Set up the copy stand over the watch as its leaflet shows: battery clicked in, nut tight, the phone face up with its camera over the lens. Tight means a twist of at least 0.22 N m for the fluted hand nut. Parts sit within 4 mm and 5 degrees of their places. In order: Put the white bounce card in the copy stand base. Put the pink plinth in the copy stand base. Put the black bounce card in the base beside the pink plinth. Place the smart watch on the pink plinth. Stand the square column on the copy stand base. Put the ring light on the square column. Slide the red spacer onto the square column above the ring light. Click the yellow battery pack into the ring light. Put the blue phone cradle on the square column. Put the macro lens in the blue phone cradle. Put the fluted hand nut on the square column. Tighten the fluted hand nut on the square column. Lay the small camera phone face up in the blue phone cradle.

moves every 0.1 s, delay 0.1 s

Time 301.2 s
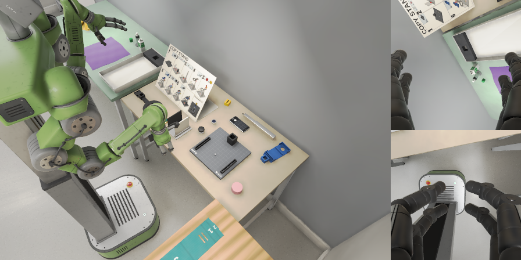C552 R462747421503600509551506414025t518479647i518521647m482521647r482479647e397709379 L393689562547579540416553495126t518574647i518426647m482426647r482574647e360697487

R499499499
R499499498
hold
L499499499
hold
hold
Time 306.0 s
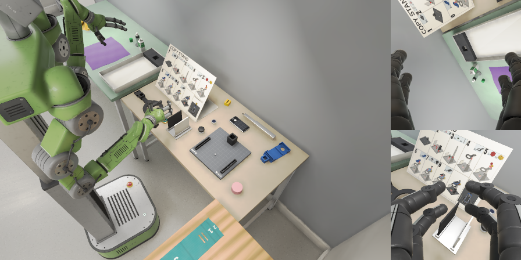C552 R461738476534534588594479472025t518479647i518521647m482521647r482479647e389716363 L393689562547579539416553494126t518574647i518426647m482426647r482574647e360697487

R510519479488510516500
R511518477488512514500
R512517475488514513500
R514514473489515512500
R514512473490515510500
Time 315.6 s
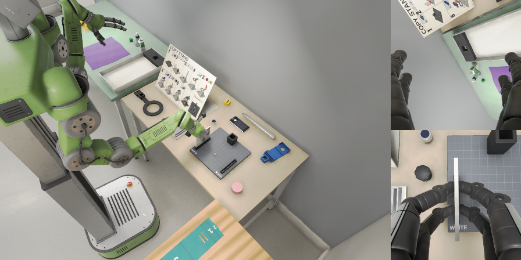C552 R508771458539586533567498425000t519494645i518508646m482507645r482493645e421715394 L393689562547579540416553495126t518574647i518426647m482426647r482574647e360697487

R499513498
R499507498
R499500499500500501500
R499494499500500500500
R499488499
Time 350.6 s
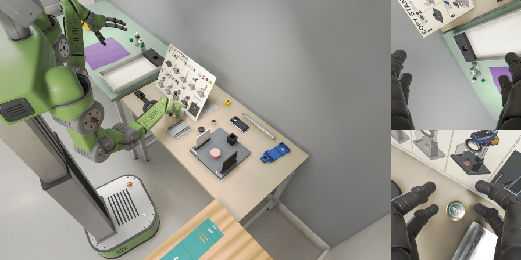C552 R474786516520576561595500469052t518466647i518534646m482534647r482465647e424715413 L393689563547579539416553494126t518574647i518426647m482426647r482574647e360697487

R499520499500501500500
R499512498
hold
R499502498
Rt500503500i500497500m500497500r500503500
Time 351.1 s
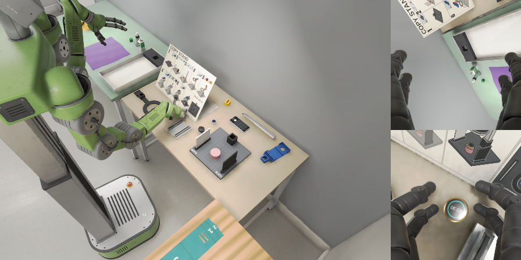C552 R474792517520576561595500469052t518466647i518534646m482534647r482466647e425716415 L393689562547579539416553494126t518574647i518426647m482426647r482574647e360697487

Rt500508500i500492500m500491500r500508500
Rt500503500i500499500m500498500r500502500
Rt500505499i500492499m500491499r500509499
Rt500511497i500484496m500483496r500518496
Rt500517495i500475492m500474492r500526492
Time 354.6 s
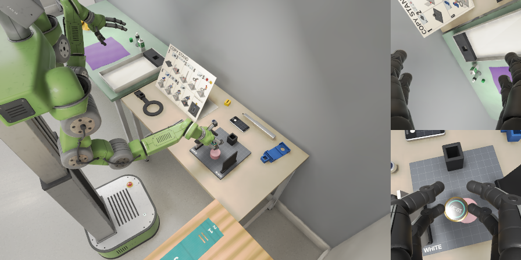C552 R526771445556577530548500412029t518478646i518522646m482524647r482476647e422715392 L393689562547579539416553494126t518574647i518426647m482426647r482574647e360697487

R506519489500504498500m500487496r500513496
Rr500514496
Rm500486496
R499499500500500500500
hold
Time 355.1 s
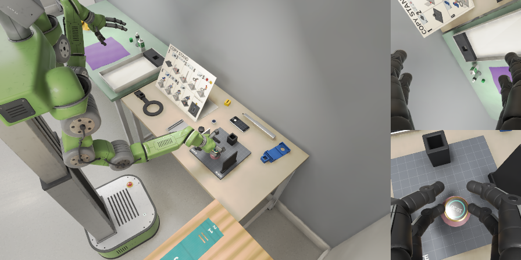C552 R528778441558576528544499410029t518478646i518522646m482524647r482476647e422717391 L393689562547579539416553494126t518574647i518426647m482426647r482574647e360697487

Rm500485496r500515495
hold
R499502499501500500500
R499506499502500501500m500484496r500515495
R499508499502500501500
R499507500502500501500m500483495r500516495
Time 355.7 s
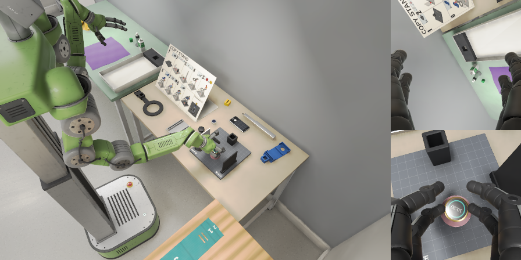C552 R528779441558576529544501410029t518478646i518522646m482525647r482476647e422717391 L393689562547579539416553494126t518574647i518426647m482426647r482574647e360697487

R499504499
R500501499
Rm500482495
Rr500517495
Rt500498500i500502500m500484495r500515495
Rt500493500i500507500m500490496r500509496
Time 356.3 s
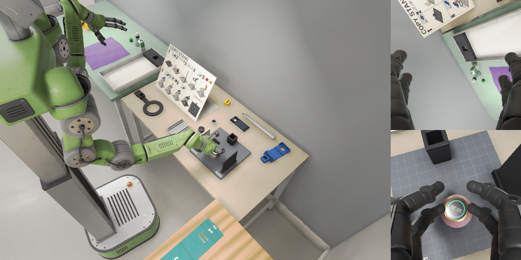C552 R528781441557576530544503410029t518478646i518522646m482524647r482476647e423718392 L393689562547579539416553494126t518574647i518426647m482426647r482574647e360697487

Rt500487500i500513500m500497497r500502497
Rm500500497r500500497
Rm500502498r500498498
Rm500504499r500497499
Rm500505500r500495500
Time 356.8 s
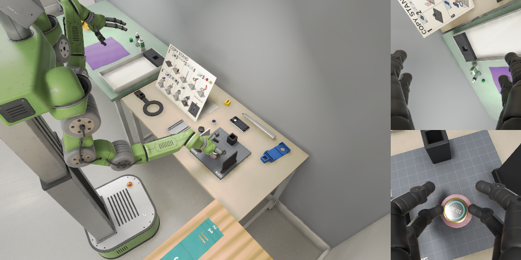C552 R528781441557577530544503410054t518465646i518535646m482526644r482473644e423718392 L393689562547579539416553494126t518574647i518426647m482426647r482574647e360698487

Rm500507501r500493501
Rm500508502r500493502
hold
Rr500497501
Rm500502501
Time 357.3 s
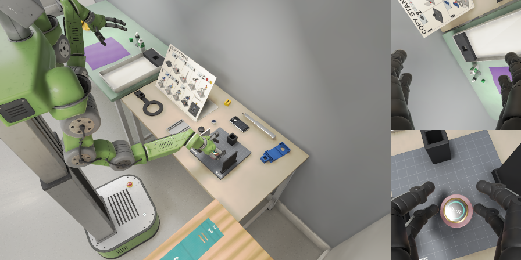C552 R528781441557576530544503410055t518464646i518535646m482535646r482465646e423718392 L393689562547579539416553494126t518574647i518426647m482426647r482574647e360697487

hold
Rt500501500i500499500m500499500r500501500
R499491499498498500500t500505500i500495500m500495500r500505500
R499479499495495499500
R499472499491492499500t500505500i500495500m500495500
R498473498487489499500t500505500i500495500m500495500r500504500
R499474497485487500500i500496500m500495500r500504500
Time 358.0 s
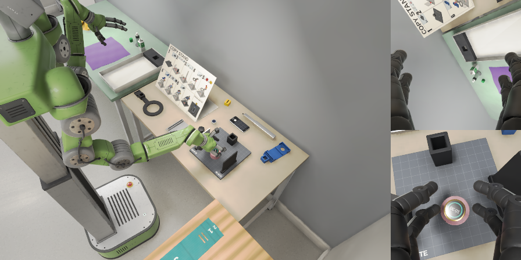C552 R528775441556578528549496413046t518469646i518531646m482532647r482469646e423716392 L393689562547579539416553494126t518574647i518426647m482426647r482574647e360697487

R498475497485486500500t500501500i500498500m500498500r500502500
R499482497490490500500t500506498i500491498m500491498r500509498
R499492498t500501500i500499500m500499500r500502500
R499499499499499501500t500505499i500493499m500493498r500507499
Rt500498501i500503501m500502501r500498501
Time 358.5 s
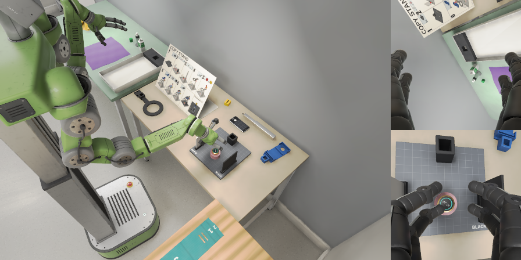C552 R527765440552583522564480426032t518475645i518524645m482524646r482476645e425713393 L393689562547579539416553494126t518574647i518426647m482426647r482574647e360697487

Rm500502501
hold
hold
B501500500
B505501500
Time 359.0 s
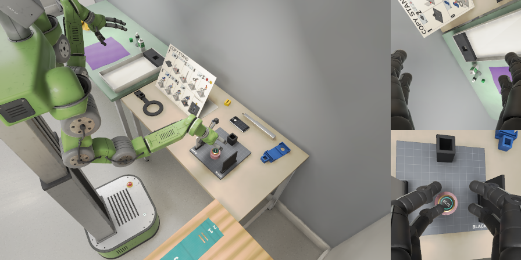C552 R527765440551583522564481426036t518474646i518526646m482526647r482474646e425713393 L393689562547579539416553494126t518574647i518426647m482426647r482574647e360697487

B513502500
B522503500
B530505500
B537506500
B544507500
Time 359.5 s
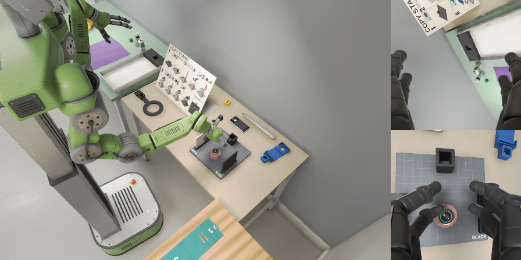C552 R534765445551583523564481426037t518474646i518526646m482526647r482474646e431713398 L400689568547579540416553495126t518574647i518426647m482426647r482574647e366698492

B550508501
B554509501
B558509500
B560509500
B561509500
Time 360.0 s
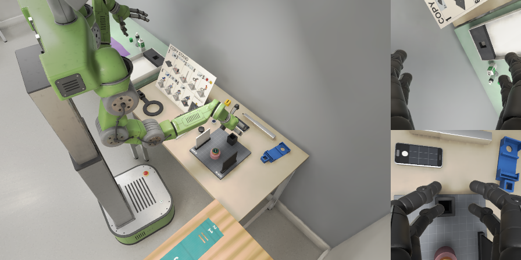C552 R556765464551583522564481426037t518474646i518526646m482526647r482474646e452713415 L422689586547579539416553494126t518574647i518426647m482426647r482574647e386698509

B560509500
B558509500
B556509501
B551508501
B546507500
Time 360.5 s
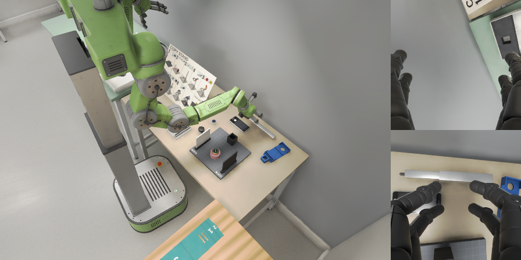C552 R580765483551583522565481426037t518474646i518526646m482526647r482474646e476713434 L446689606547579539415553494126t518574647i518426647m482426647r482574647e410697528

B540506500
B533505500
B525504500
B517503500
B508501500
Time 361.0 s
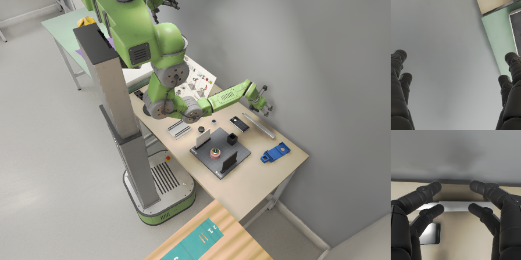C552 R594765495551583522565481426037t518474646i518526646m482526647r482474646e491713447 L460689617547579539415553494126t518574647i518426647m482426647r482574647e425697541

hold
hold
hold
hold
hold
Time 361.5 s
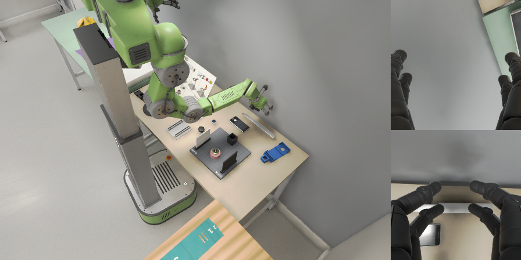C552 R594765495551583523565481426037t518474646i518526646m482526647r482474646e493713448 L460689617547579540416553494126t518574647i518426647m482426647r482574647e427697542

hold
hold
hold
hold
hold
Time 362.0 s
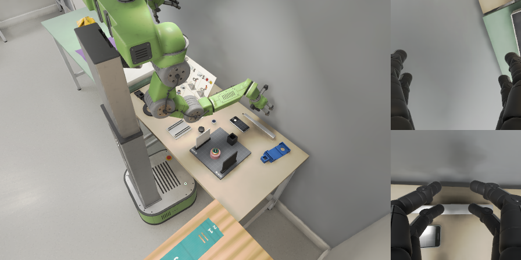C552 R595765495551583522565481426037t518474646i518526646m482526647r482474646e493713448 L461689618547579540416553494126t518574647i518426647m482426647r482574647e427697542

R499502499495495500500
R500505498489489500500
R500507498487486501500
R499506497487486501500
R498506497487486501500
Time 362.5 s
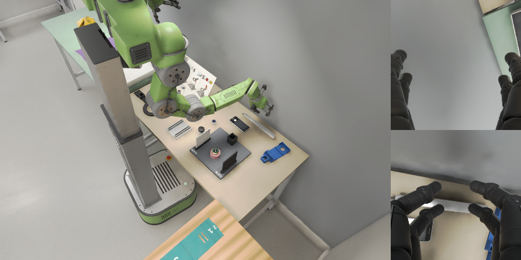C552 R595768495547587518575472440037t518474646i518526646m482526647r482474646e495712449 L461689618547579539416553494126t518574647i518426647m482426647r482574647e427697542

R498506496487486501500
R499506497487486502500
R499506497488486503500
R499506498488485503500
R499506498489485503500
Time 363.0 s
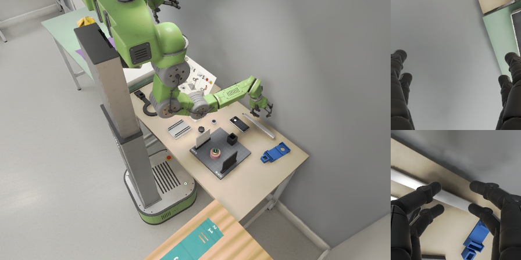C552 R594771493540591509588464468037t518474646i518526646m482526647r482474646e499711452 L461689617547579540416553494126t518574647i518426647m482426647r482574647e427697542

R499506498489485503500
R499506497489485503500
R498506497489485504500
R499506497489485504500
R499506497490485504500
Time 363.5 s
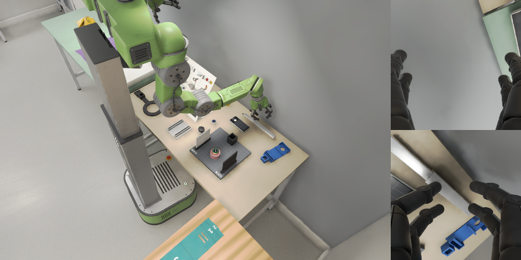C552 R593775492533594500594467501037t518474646i518526646m482526647r482474646e504710455 L461689617547579540416553494126t518574647i518426647m482426647r482574647e427697542

R499507497490485505500
R499506497490484505500
R500506498491484505500
R499507498491485506500
R499506498491485506500
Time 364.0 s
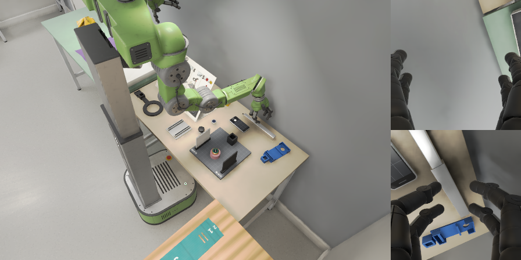C552 R593779491525596492592479532037t518474646i518526646m482526647r482474646e509708458 L461689618547579540416553494126t518574647i518426647m482426647r482574647e427697542

R499506498491484506500
R499507498492484507500
R499507497492484507500
R499506497493486507500
R499504498496491504500
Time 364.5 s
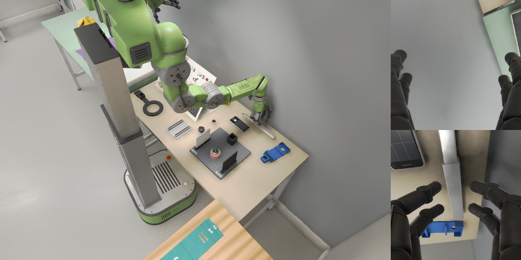C552 R593782489517597483580496559037t518474646i518526646m482526647r482474646e515706462 L461689618547579540416553494126t518574647i518426647m482426647r482574647e427697542

hold
hold
R499498499500500500500
hold
hold
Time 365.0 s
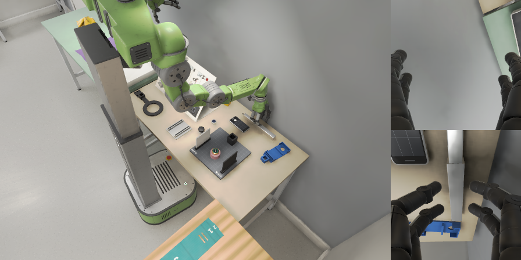C552 R592783489515597482577500564037t518474646i518526646m482526647r482474646e517705463 L461689617547579540416553494126t518574647i518426647m482426647r482574647e427697542

L500499499489482491500
L499499499479464481500
L499499499474455477500
L499500499473454477500
L499500499473455477500e501504505
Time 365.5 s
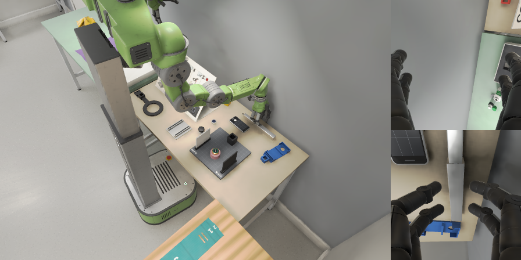C552 R593783489515597482577500564037t518474646i518526646m482526647r482474646e517705464 L461689617547579539446561442126t518574647i518426647m482426647r482574647e427700545

L499500499474455476500e500501501
L499499499474455476500e500500499
L499499499476458478500
L500499499484473486500
L500499499494489495500
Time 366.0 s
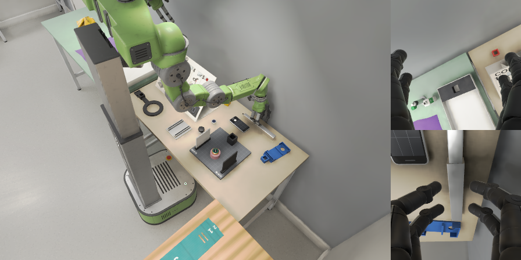C552 R592783489515597482577500564037t518474646i518526646m482526647r482474646e517705463 L461689618547579540529529409126t518574647i518426647m482426647r482574647e427701546

hold
hold
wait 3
L499499498
hold
hold
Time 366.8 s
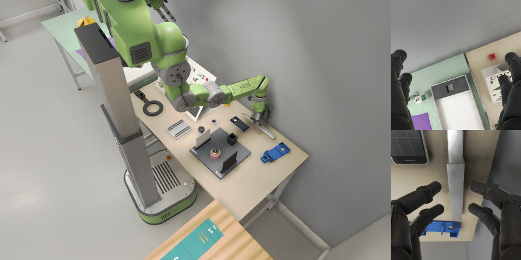C552 R592783489515597482577500564037t518474646i518526646m482526647r482474646e517705463 L461689617547579540533526409126t518574647i518426647m482426647r482574647e427701546

hold
R500511499
R500522498500501500500
R500526498
R500521499
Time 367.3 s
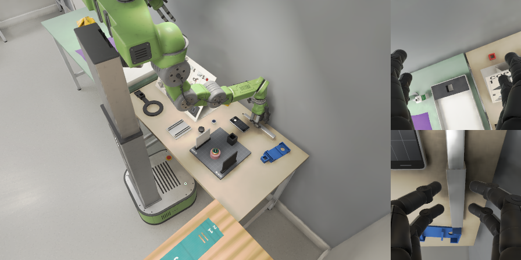C552 R593789489515597481578500563037t518474646i518526646m482526647r482474646e518706464 L461689617547579540533526409126t518574647i518426647m482426647r482574647e427701546

R500513499 L499499499
hold
hold
Rt500502500i500498500m500497500r500502500
Rt500508500i500492500m500491500r500508500
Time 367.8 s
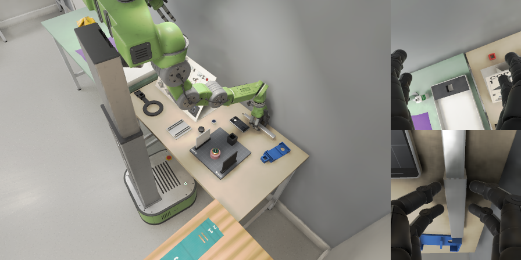C552 R593794489515597481578500563037t518474646i518526646m482526647r482474646e520707465 L461689617547579540533526409126t518574647i518426647m482426647r482574647e427701546

Rt500512500i500489500m500488500r500511500
Rt500503500i500498500m500498499r500502500
Rt500507497i500488496m500487495r500511496
Rt500519490i500472486m500470484r500528486
Rt500530483i500458474m500457473r500542474
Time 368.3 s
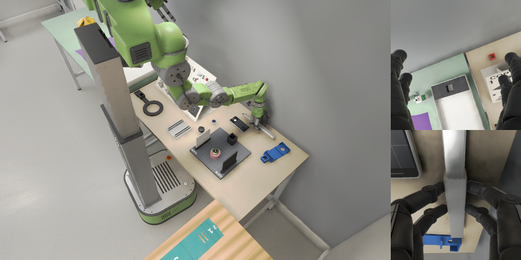C552 R593794489515597481578500563022t518481646i518519646m482519646r482481646e520707465 L461689617547579540533526409126t518574647i518426647m482426647r482574647e427701546

Rt500530483i500458473m500457472r500543473
Ri500459474
R499498500r500541474
hold
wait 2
R499488499503502498500
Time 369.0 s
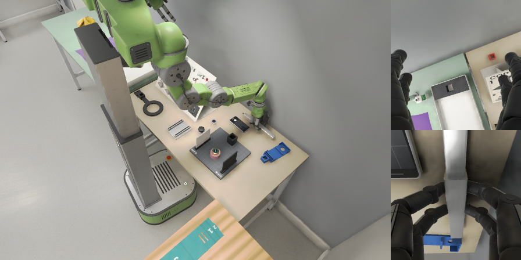C552 R593794489515597481578500563019t519483645i518518645m482518645r482483645e520707465 L461689617547579540533526409126t518574647i518426647m482426647r482574647e427701546

R499477499506505496500
R498471499510508494500
R497471499513509493500
R496472499514510493500
R496472499514510494500
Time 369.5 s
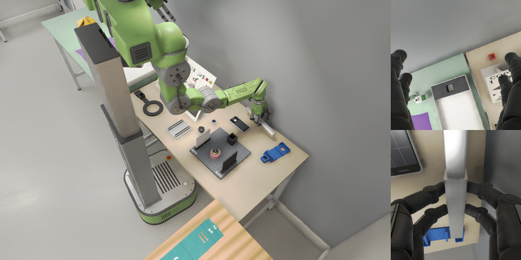C552 R592782489523597495583483553019t519483645i518518645m482518645r482483645e511709459 L461689617547579540533526409126t518574647i518426647m482426647r482574647e427701546

R496473500514510495500
R496473500515509495500
R497473500515509495500
R496472500515510496500
R496472500516510497500
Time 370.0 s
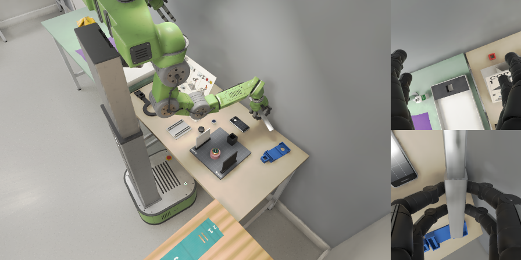C552 R591768490533593515588464530019t519483645i518518645m482518645r482483645e500710451 L461689617547579540533526409126t518574647i518426647m482426647r482574647e427701546

R495473500516509497500
R496473500516508498500
R496473500516508498500
R496473500516508499500
R496476500515507499500
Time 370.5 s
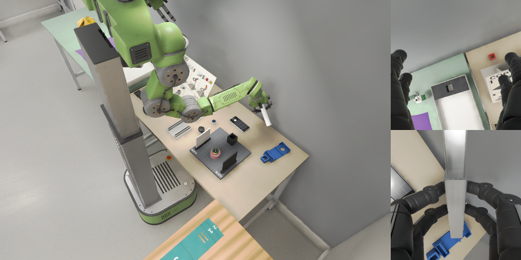C552 R589754491542584534589455504019t519483645i518518645m482518645r482483645e491710446 L461689617547579540533526409126t518574647i518426647m482426647r482574647e427701546

R498484500510504499500
R498494500504502500500
R499498499
R500499499
hold
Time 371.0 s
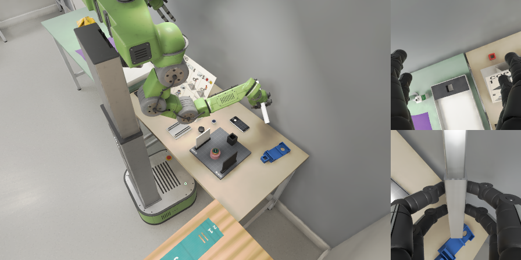C552 R588749492544580541589454494019t519483645i518518645m482518645r482483645e487709444 L461689617547579540533526409126t518574647i518426647m482426647r482574647e428701546

hold
B497501498
B490504493
B478509486
B466514479
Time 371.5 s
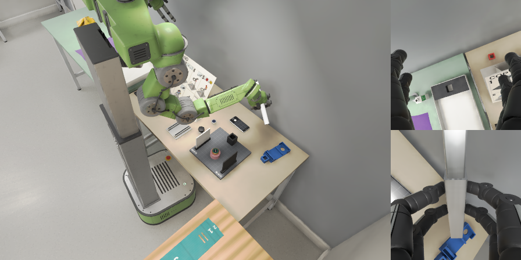C552 R587749489544580541589455493019t519483645i518518645m482518645r482483645e486709443 L461689617547579539531527409126t518574647i518426647m482426647r482574647e426701546

L492499498500500499500 B456519473
B448523467
B442525463
L499500502 B439527461
B438527460
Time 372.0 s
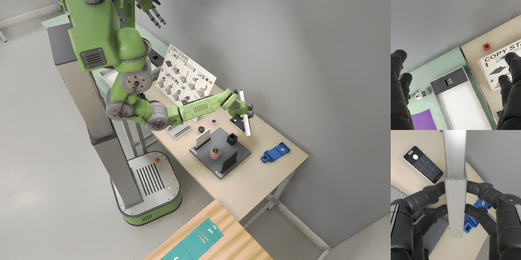C552 R559748469549580536587454483019t519483645i518518645m482518645r482483645e457709435 L447689610552579534521526406126t518574647i518426647m482426647r482574647e409701544

B440527461
B443525464
B449522468
B458518473
B467514479
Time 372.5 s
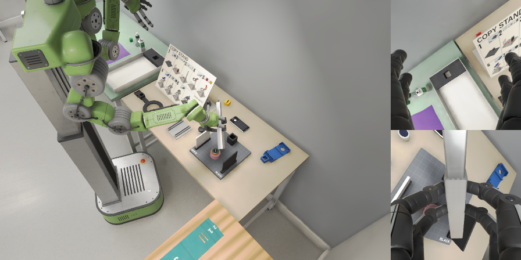C552 R526748451553579529584454472019t519483645i518518645m482518645r482482645e420709430 L433689604556579527509526404126t518574647i518426647m482426647r482574647e386701544

B478509486
B490504493
hold
hold
hold
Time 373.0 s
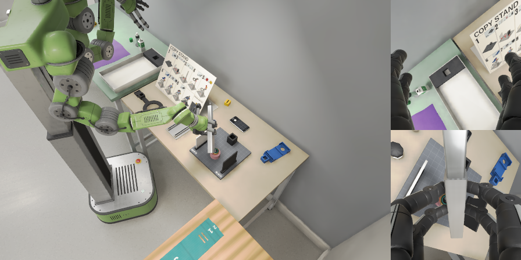C552 R517749446554580527583454469019t519483645i518518645m482518645r482483645e407709429 L430689603556579525505526404126t518574647i518426647m482426647r482574647e379701545

hold
hold
R504496503507503498500
R515497506514506496500i500458473m500458474r500542473
R521499507518507495500
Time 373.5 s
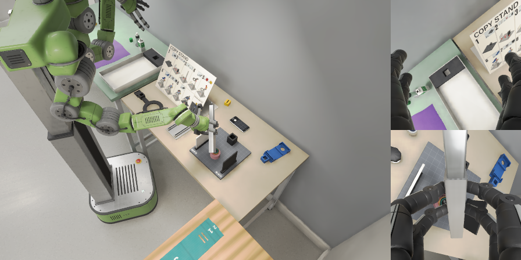C552 R519748447556577531581455464019t519483645i518518645m482518645r482483645e407710429 L430689603556579525506526404126t518574647i518426647m482426647r482574647e379701545

R521501507519507496500
R520500507519507496500
R519500508519506496500
R518500509519505497500
R518500509519505497500
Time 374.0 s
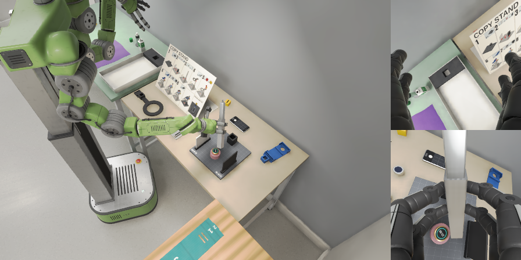C552 R531748452566560546573465441019t518483645i518518645m482518645r482483645e412712428 L431689603556579525505526404126t518574647i518426647m482426647r482574647e379701545

R518500509520505497500
R518502509520504498500
R519504510520503498500
R519505510520502498500
R518506509520502498500
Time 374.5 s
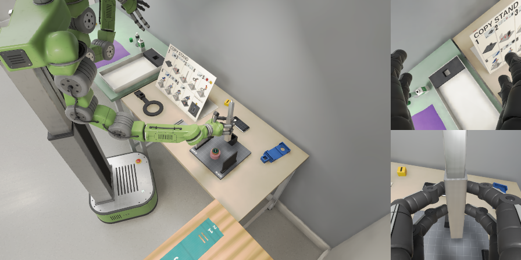C552 R541749457571539559567485428019t518483645i518518645m482518645r482483645e419715427 L431689603556579525505526404126t518574647i518426647m482426647r482574647e379701545

R516506508519502499500
R509504505513501499500
hold
hold
hold
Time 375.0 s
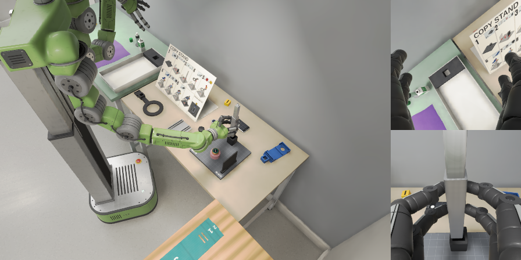C552 R547751460573523564566500425019t518483645i518518645m482518645r482483645e427717426 L431689603556579525505526404126t518574647i518426647m482426647r482574647e379701545

R499499500
hold
R501503499
R502507499
R503510499499500500500
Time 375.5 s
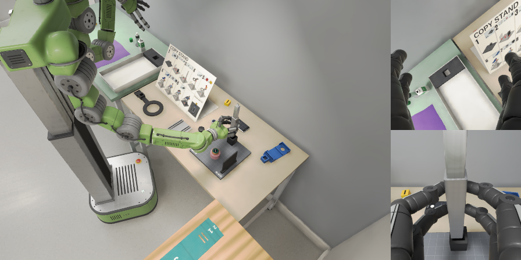C552 R547752460573524564566500425019t518483645i518518645m482518645r482483645e427717426 L431689603556579525505526404126t518574647i518426647m482426647r482574647e379701545

R501511499
R500513499
R498519500
R499523500
R498526500
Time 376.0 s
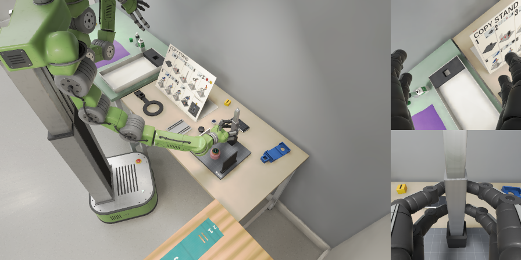C552 R548760460573524564566499425019t518483645i518518645m482518645r482483645e430718426 L431689603556579525505526404126t518574647i518426647m482426647r482574647e379701545

R499520499
R499510499
hold
hold
hold
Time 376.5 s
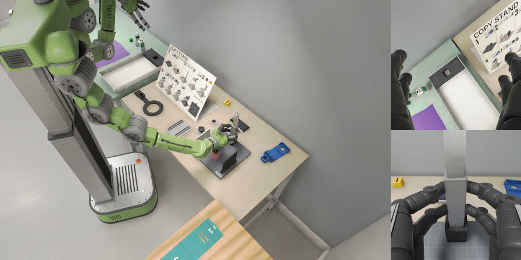C552 R548767460573524564566499425019t519483645i518518645m482518645r482483645e433718426 L430689603556579525505526404126t518574647i518426647m482426647r482574647e379701545

Rt500515494i500476489m500476490r500524489
Rt500499500i500499500m500499500r500501500
Ri500501500m500501500r500499500
Rt500499500i500501500m500501500r500499500
Rt500499500i500501500m500501500r500499500
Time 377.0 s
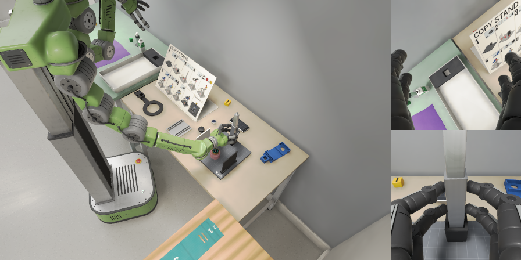C552 R548767460573524564566499425023t519481645i518520646m482520646r482480646e433718426 L431689603556579525505526404126t518574647i518426647m482426647r482574647e379701545

Rt500498500i500502500m500502500r500498500
R499499500t500491500i500508500m500509500r500491500
Rt500490501i500509501m500510500r500491501
Rt500493501m500507500
Rt500497501
